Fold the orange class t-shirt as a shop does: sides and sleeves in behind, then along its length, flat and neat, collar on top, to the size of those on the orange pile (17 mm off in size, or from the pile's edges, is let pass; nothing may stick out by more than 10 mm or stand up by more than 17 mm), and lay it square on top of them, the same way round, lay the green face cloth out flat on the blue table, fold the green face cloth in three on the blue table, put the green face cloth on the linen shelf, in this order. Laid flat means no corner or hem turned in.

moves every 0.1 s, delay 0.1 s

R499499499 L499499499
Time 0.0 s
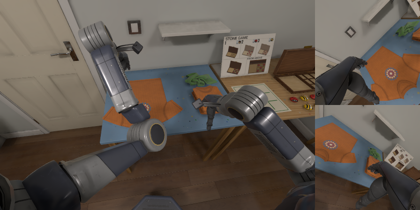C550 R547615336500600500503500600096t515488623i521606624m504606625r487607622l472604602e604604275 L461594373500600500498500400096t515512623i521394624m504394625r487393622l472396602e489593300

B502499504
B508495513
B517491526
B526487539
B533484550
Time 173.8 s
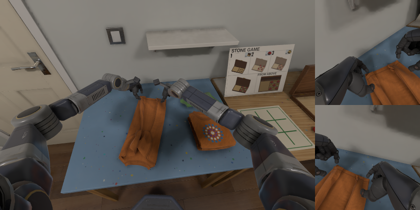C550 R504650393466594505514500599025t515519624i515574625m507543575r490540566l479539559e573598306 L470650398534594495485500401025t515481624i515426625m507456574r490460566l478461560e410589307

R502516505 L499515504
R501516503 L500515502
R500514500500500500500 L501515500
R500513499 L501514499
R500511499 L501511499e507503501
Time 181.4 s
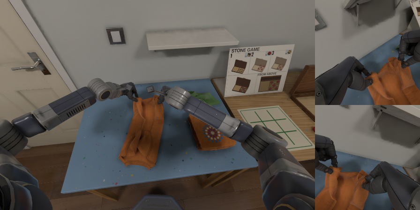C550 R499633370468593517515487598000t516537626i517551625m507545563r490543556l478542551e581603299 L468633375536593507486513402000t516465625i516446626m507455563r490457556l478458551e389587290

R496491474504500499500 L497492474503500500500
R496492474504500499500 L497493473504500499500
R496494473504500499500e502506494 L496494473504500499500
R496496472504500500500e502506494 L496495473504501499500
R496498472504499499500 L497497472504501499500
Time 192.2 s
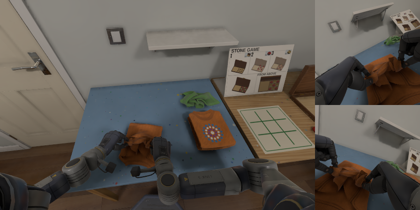C550 R491653319471587540514462592000t516537626i517552626m507545563r490543556l478542551e581620281 L460653324539587531487538408000t516465625i516446626m507455563r490457556l478458551e384599230

R501507498498500500500 L500505498497500500500
R501506498497500500500 L500505498498500500500
R501503498
L501501499499500501500
hold
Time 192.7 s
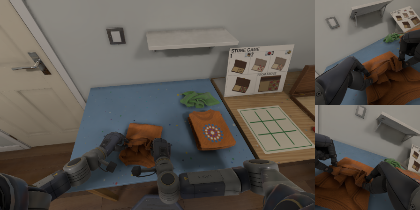C550 R492656318471588537514465593000t516537626i517552626m507545563r490543556l478542551e581620280 L460655323538588527487534407000t516465625i516446626m507455563r490457556l478458551e382598232

L500499499
hold
Rt501521493
R500500499499500501500t500517494i502487495m500500501r500500501l500500501 L501500499499500500500t500487495i502514495m500500501r500501501l500500501
R500500498498500501500t500503497i500502499m500499506r500497503l501499504 L501500498498500500500t499498498i500500498m500501505r500502503l501501503
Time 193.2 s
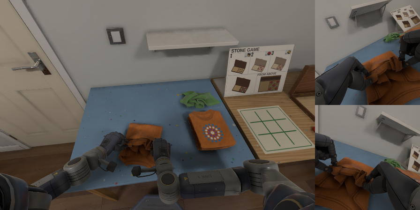C550 R491656318471588537514466593000t516537626i516552626m507545563r490543556l478542551e581620280 L460655323538589526487534407000t516465625i516446626m507455563r490457556l478458551e382597233

R501499498496500501500t500490499i499515500m500501508r500497506l501498507 L500499498497500500500t499509499i499488499m500500506r500504506l501502507
R500499497495500501500t499486499i498520500m500499509r500499505l500498504 L500499498496500501500t499511500i499484499m500502506r500502505l501502505
R500499497495500501500t499485500i498517500m500498505r500500504 L500499497495500501500t500512500i499484499m500500502r500501504l500501503
R500499497495500501500t499492500i499507500m499499504r500500502l500500502 L501499496494500501500t500506500i499492500m500500502r500500502l500500502e490484523
R501499497494499501500t500498500r500500502 L500499497494500501500t500502500i500498500m500500502r500500502
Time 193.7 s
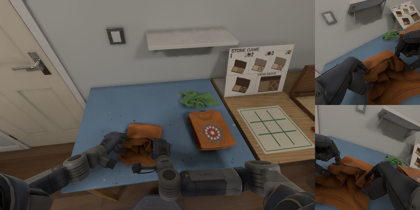C550 R491656317469591529514474596019t515523624i515571626m507543573r490540563l478540557e582621280 L459655322537591519486525404020t515477624i515428625m507456570r490460563l478461557e378591242

R501499497494499501500r500500502 L500499497495500501500t500499500i500502500m500500505r500500502l500500502
R500499498495500501500i500499500r500500502 L500499497495500500500i500502500m500500502r500500502
R500500497495500501500r500500502l500499501 L500499497495500500500m500500502r500500502
R500500497496500501500 L501499497496500501500
R500499498497500500500 L501499498497500501500
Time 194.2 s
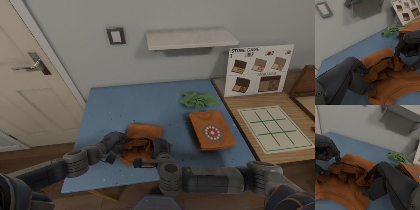C550 R491656316468593519514484598018t515524624i515571626m506543574r490540566l478539559e582621279 L459655320536593510486516402018t515476624i515430625m507457573r490460565l478461559e375585250

R500499499498500500500l501500500
R501500499
hold
hold
hold
hold
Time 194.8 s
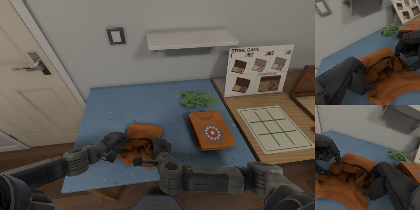C550 R491656315468593518514486598018t515524624i515571626m506543574r490540566l479539559e582621279 L459655320536593509486515402018t515476624i515430625m507457574r490460566l478461559e374584251

hold
hold
hold
R501500499
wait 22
R499499498497500500500 L500500497496501501500
R496499497493500501500 L501501494492501501500
R495499494491500502500 L501501492491500501500
R495499492491500501500 L501500491490500502500
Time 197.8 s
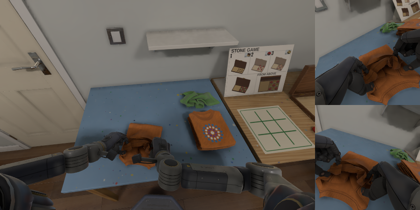C550 R490656314467594510514495599018t515524624i515571626m506543574r490540566l479539559e581622278 L459656318535594500485505401018t515476624i515430625m507457574r490460566l478461559e373578259

R496499490492500501500 L500500489492500502500
R497500489494500501500 L500500488494500501500
R499500488496500501500 L499500488495500501500
R499499487497500501500 L499500488497500501500
R500500487498500500500e499501500 L499501488498500500500
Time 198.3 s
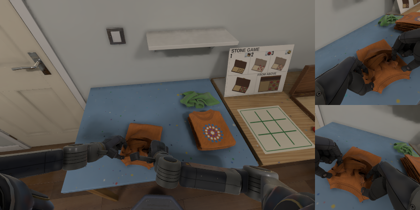C550 R488656308465594499514506599018t515524624i515571626m506543574r490540566l479539559e579624276 L458656312533594489485494401018t515476624i515430625m507457574r490460566l478461559e373571264

R500501486e499500501 L499500488
R500501487 L498500487
R500501487 L499500486
R500501487 L499500487
R501500489 L499499490
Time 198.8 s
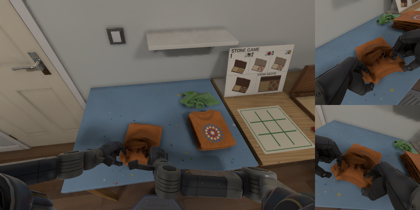C550 R488657301465594499514506599018t515524624i515571626m506543574r490540566l479539559e578624275 L458656305533594488485493401018t515476624i515430625m507457574r490460566l478461559e372572257

R502497490501500500500 L499497491501500500500
R502494492502500500500 L499493492502500500500e498496488
R501490493503500500500 L499490493503500500500e498495486
R501489494503500500500 L499489494504500500500e498495484
R501490495503500499500 L500490496504500499500e499496486
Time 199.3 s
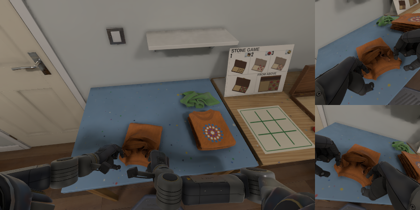C550 R488653297465594503514503599018t515524624i515571626m506543574r490540566l479539559e578625275 L457653302533594493485497401018t515476624i515430625m507457574r490460566l478461559e371570249

R501492497503500499500 L500492497e500497490
R501495499 L500495499501500500500
hold
hold
hold
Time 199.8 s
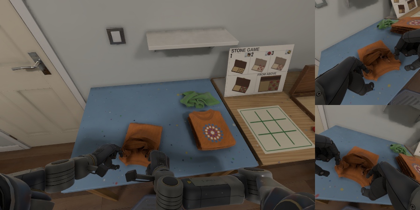C550 R488651297466594505514500599018t515524624i515571626m506543574r490540566l479539559e577625276 L456650301534594495485500401018t515476624i515430625m507457574r490460566l478461559e371569246

R500496501 L499495503
R499493505499500500500 L497490509500500499500
R498490509498500499500 L496487515500500498500
R498489511497500499500 L495485519
R497490512497500499500 L495486521500500499500
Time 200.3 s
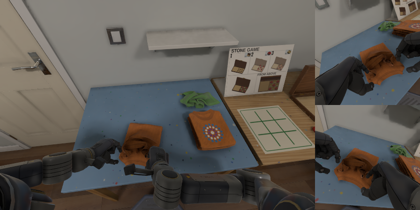C550 R487647301467594502514503599018t515524624i515571626m506543574r490540566l479539559e573627274 L454645308535593495485500401018t515476624i515430625m507457574r490460566l478461559e371560253

R497492513497500499500 L496489522500500498500
R496496514497500499500 L498493523
R495498515497500499500 L499496524500500499500
R495499516497500499500 L500497525500500498500
R494500517496500498500e491493517 L502498526
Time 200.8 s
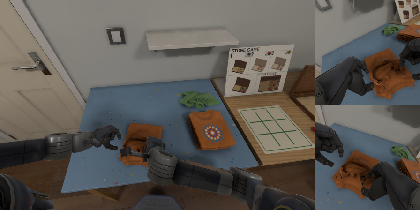C550 R485645309470595496514509599018t515524624i515571626m506543574r490540566l479539559e567627277 L453642321538592494485499401018t515476624i515430625m507457574r490460566l478461559e373551265

R493500517496500498500e491491520 L503498526501500499500
R493499517496500499500 L504498526
R493499516496500499500 L505498526500500499500
R494499514497500499500 L506498525
R495501513497500499500 L507500525
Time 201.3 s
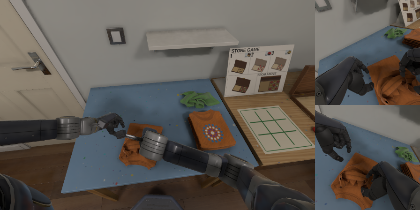C550 R480645318473596488515516598018t515524624i515571626m506543574r490540566l479539559e562623286 L455641336540591494485500401018t515476624i515430625m507457574r490460566l478461559e379548278

R495503511497500498500 L508501525
R495507509497499498500 L509504525
R496511508498499499500 L510508523e514505524
R497514505499500499500 L510509517e511509519
R498515502 L508509510e506510512
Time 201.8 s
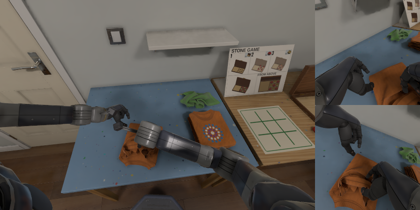C550 R478650323476596483514521597018t515524624i515571626m506543574r490540566l479539559e559621289 L460645349540591493485500401018t515476624i515430625m507457574r490460566l478461559e386549291

R498515499500500500500 L506508505e503511507
R499513498 L504506501e503509505
R500507499 L503502500e502505503
Le499502500
L501499499e501502501
